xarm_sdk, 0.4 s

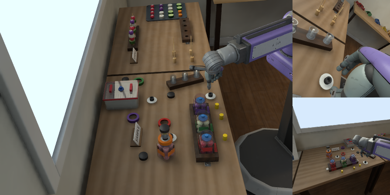R 495 -37 102, 1 0 -100, -57 -82 -1, 36, tips 15 22 122, 23 73 123, 6 73 123, -8 31 78, -18 32 70. Base. Camera 1130 1054 1071, -21 -74 -64, -93 34 -9
arm.set_servo_cartesian([495.1, -37.2, 102.3, -179.7, -0.2, -35.0])
arm.set_gripper_position(330)
arm.move_thumb(15.4, 21.9, 122.1)
arm.move_index(23.4, 73.0, 123.2)
arm.move_middle(5.9, 73.1, 122.6)
arm.move_ring(-8.3, 31.3, 78.3)
arm.move_little(-17.9, 32.3, 70.0)
base.move(0.0, 0.0, 0.0)

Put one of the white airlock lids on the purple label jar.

arm.set_servo_cartesian([477.8, -52.0, 49.8, -180.4, 0.2, -41.8])
arm.set_gripper_position(332)
arm.move_thumb(15.2, 21.4, 122.0)
arm.move_index(23.4, 73.6, 123.0)
arm.move_middle(5.9, 73.5, 123.0)
arm.move_ring(-8.3, 31.2, 77.9)
arm.move_little(-17.7, 32.5, 70.5)
